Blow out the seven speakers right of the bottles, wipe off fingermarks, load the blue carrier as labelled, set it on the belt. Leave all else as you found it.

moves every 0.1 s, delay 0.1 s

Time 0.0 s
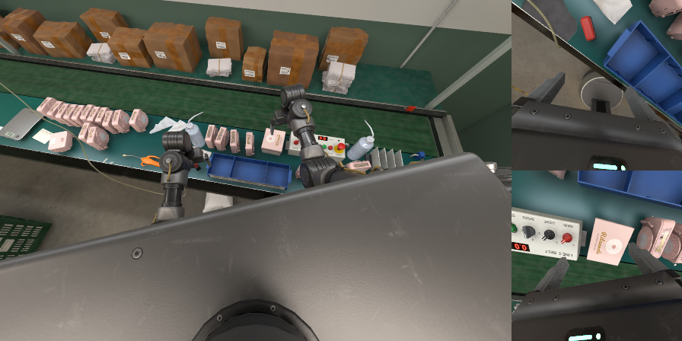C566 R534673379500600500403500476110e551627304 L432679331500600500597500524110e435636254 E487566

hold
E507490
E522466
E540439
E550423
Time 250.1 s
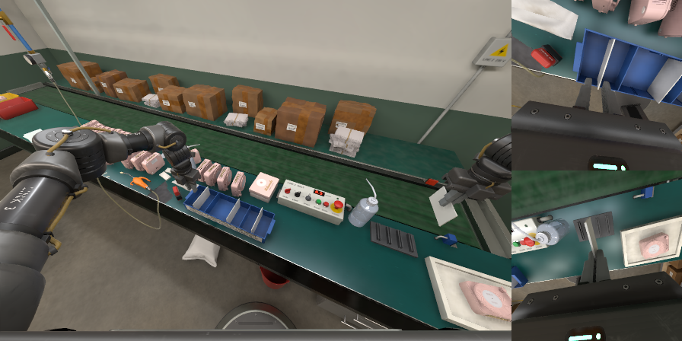C546 R652618328499600500593501463002e654538268 L427655370500600501593500463020e400561323 E500546

L496501500 B500500555
R497499502 B500500564
R498499501 L498500499 B500500570
B500500573
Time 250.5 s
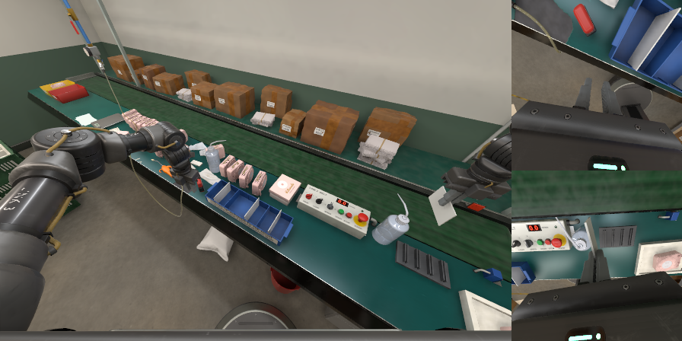C546 R652618329500600500593500463002e655538265 L427655369500600500593500463020e402561324 E500546

B500500573
B500500572
B500500567
B500500558
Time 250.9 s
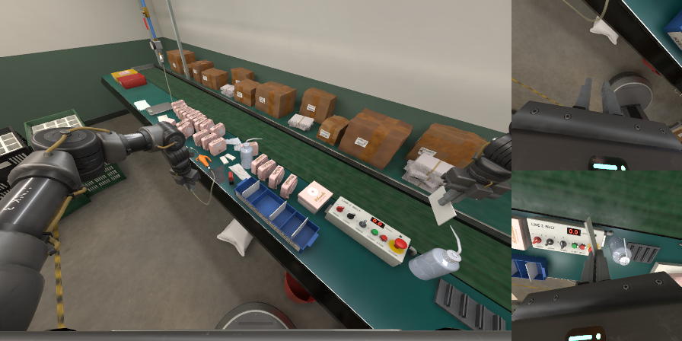C546 R652618329500600500593500463002e655538266 L427655369500600501593500463020e401561324 E500546

B500500546
B500500533
R502501498 L502499500 B500500518
R502501498 L502499500
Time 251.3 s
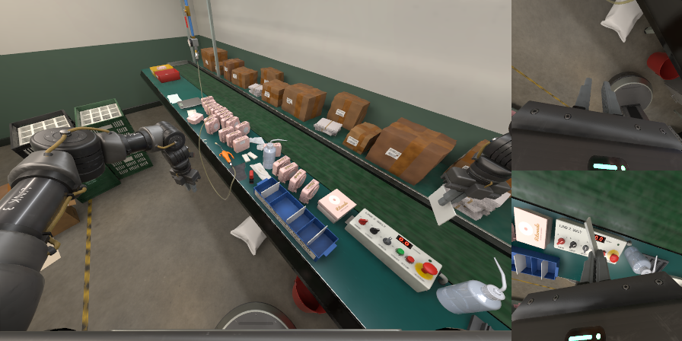C546 R652617329500600500593500463002e654538269 L427655369500600501593500463020e400561322 E500546

R502500498 L503499500
hold
L500500500
R499500500
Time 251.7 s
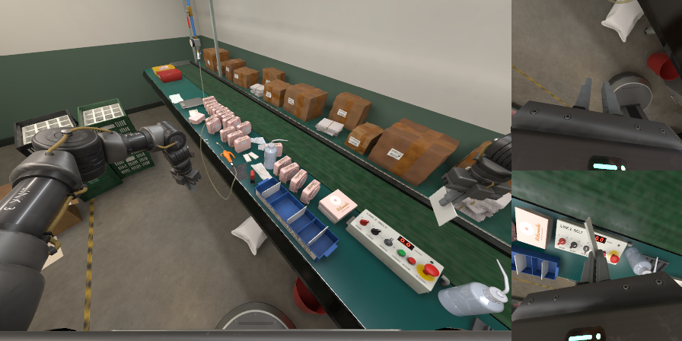C546 R652618328499600500593500463002e653538269 L427655369500600501593500463020e399561321 E500546

hold
hold
hold
R494502501500501500500
R486503504500502500500
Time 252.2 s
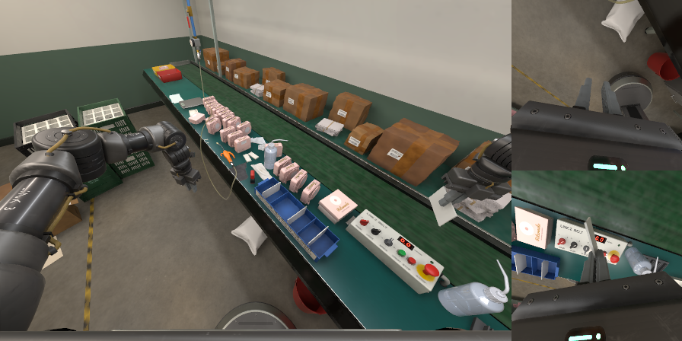C546 R652618328500600500593500463002e654538269 L427655369500600501593500463020e399561321 E500546

R472506508500504500500
R461509512500505500500
R452513514500506500500
R448513515500507501500
